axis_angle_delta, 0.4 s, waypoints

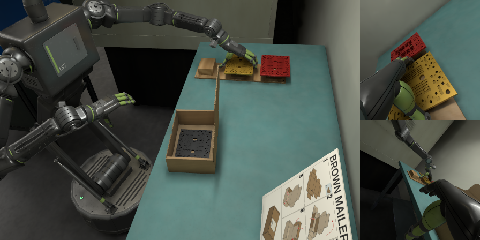R 336 -48 966, 10 47 -88, 17 86 48, 96, tips 15 -12 123, 21 101 126, 4 106 125, -12 106 121, -28 104 102. L 590 485 881, 7 -4 -100, -96 -28 -6, 96, tips 15 34 108, 21 -127 110, 4 -127 111, -12 -127 108, -30 -122 87. Base. Camera 1015 -592 1690, -43 58 -69, 86 50 -11

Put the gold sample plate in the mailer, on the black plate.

right position: 0.0 0.0 0.0; thumb: 0.0 0.0 0.0; index: 0.0 0.4 -0.2; middle: 0.0 0.0 0.0; ring: 0.0 0.0 0.0; little: 0.0 0.0 0.0
left position: 0.0 0.0 0.0; thumb: 0.0 -1.9 1.1; index: 0.0 1.4 0.8; middle: 0.0 0.8 0.5; ring: 0.0 1.0 0.7; little: 0.2 0.7 0.8
base: 0.0 0.0 0.0
